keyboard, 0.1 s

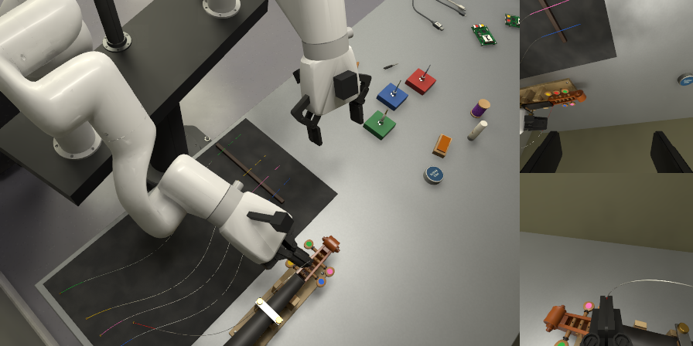R 111 749 229, 83 33 -45, -48 0 -88, 0. L 180 657 454, 26 87 -42, 85 0 52, 89. Camera 890, 5 88 47, 100 -5 0

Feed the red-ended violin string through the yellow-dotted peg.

R> f2
